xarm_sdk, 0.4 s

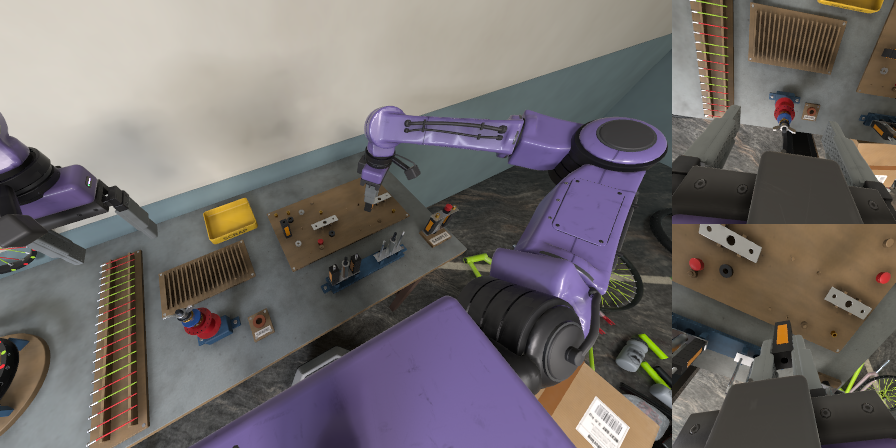R 457 -320 148, 1 1 -100, 62 -79 0, 21. L 442 201 312, 0 0 -100, 0 -100 0, 94. Base. Head -27 55. Camera 115 -33 621, 52 -26 -82, -45 -89 0
right.set_servo_cartesian([457.3, -320.3, 147.6, -179.9, -0.5, 38.0])
right.set_gripper_position(186)
left.set_servo_cartesian([442.4, 200.8, 312.4, -180.0, 0.1, 0.0])
left.set_gripper_position(850)
base.move(0.0, 0.0, 0.0)
head.move(-26.9, 54.6)

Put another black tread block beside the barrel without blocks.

right.set_servo_cartesian([350.2, -291.2, 192.9, -179.7, -0.1, 82.9])
right.set_gripper_position(113)
left.set_servo_cartesian([442.5, 201.0, 312.3, -180.0, 0.0, 0.0])
base.move(0.1, 0.0, 0.0)
